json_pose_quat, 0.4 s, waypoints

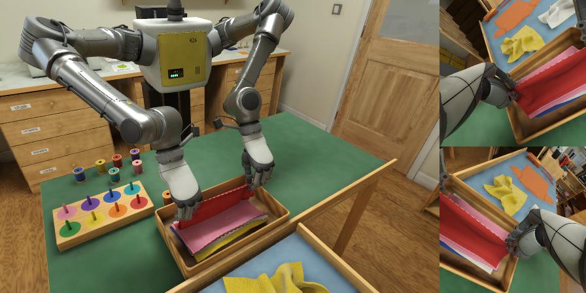R 722 -289 872, -14 0 -99, 99 0 -14, 0, tips 17 41 133, 26 54 136, 3 48 133, -11 50 131. L 712 -79 871, -14 0 -99, -99 0 14, 0, tips 20 -56 129, 27 -67 135, 6 -57 137, -11 -54 131. Base. Camera 1131 -471 1360, -70 47 -55, 54 84 4
{"right": {"position": [0.722, -0.289, 0.872], "rotation": [0.050, -0.704, -0.707, 0.050], "gripper": 0.000, "thumb": [0.017, 0.041, 0.133], "index": [0.026, 0.054, 0.136], "middle": [0.003, 0.048, 0.133], "ring": [-0.011, 0.050, 0.131]}, "left": {"position": [0.712, -0.079, 0.871], "rotation": [0.048, 0.705, -0.706, -0.048], "gripper": 0.000, "thumb": [0.020, -0.056, 0.129], "index": [0.027, -0.067, 0.135], "middle": [0.006, -0.057, 0.137], "ring": [-0.011, -0.054, 0.131]}, "base": [0.000, 0.000, 0.000]}

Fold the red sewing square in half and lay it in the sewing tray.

{"right": {"position": [0.724, -0.289, 0.871], "rotation": [0.049, -0.703, -0.707, 0.049], "thumb": [0.021, 0.077, 0.114], "index": [0.018, 0.029, 0.122], "middle": [0.006, 0.041, 0.128], "ring": [-0.011, 0.052, 0.132]}, "left": {"position": [0.714, -0.079, 0.870], "rotation": [0.048, 0.705, -0.706, -0.049], "thumb": [0.022, -0.081, 0.114], "index": [0.022, -0.044, 0.126], "middle": [0.005, -0.041, 0.128]}}
